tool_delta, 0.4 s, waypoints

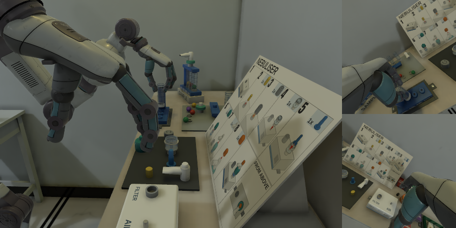R -107 159 319, 0 100 0, 100 0 -8, 119, tips 21 -14 152, 30 130 154, 6 130 155. L -47 258 923, 1 100 0, -100 1 5, 19, tips 23 -39 152, 31 -76 154, 5 -80 154. Base. Camera 1187, -1 38 93, 100 2 0

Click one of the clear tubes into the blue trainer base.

R500500500 L497500505501500500485t501479493i499512496m501509497 B500500500
